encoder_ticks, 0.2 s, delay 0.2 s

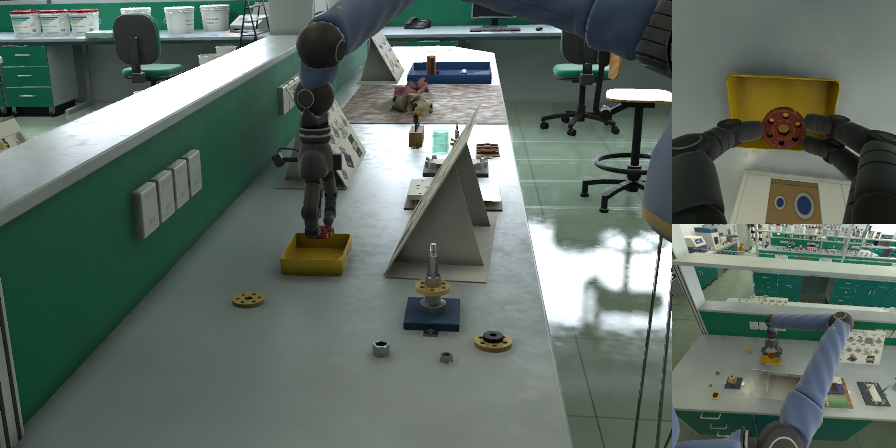R joints 114 47 -125 107 -69 11 -107, 744 -334 67, 1 2 -100, -28 -96 -2, 47, tips 0 -36 161, 15 32 160, -15 33 160. Torso joints 684. Camera 898 1280 590, -11 -95 -30, -99 12 -3
3346,2582,630,3261,1268,2172,833,47,0,-36,161,15,32,160,-15,33,160,684

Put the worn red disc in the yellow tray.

3308,2583,615,3250,1317,2140,825,32,0,-31,159,15,28,159,-15,31,160,683
